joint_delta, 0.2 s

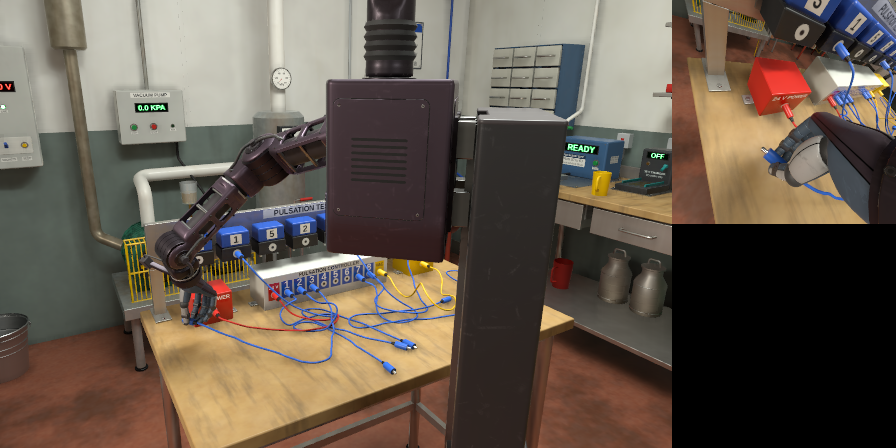R joints 75 28 -122 69 -110 69 -22, 522 -230 896, 13 17 -98, -16 -97 -19, 9, tips 14 27 105, 17 48 106, 4 48 105, -11 42 102, -23 43 92. Torso joints 835. Base. Camera -53 643 1414, 25 -93 -28, -96 -26 0

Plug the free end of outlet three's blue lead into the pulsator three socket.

R538606543590550499577491t501520493i500489496m500496498r500498499l500501500 B500500500
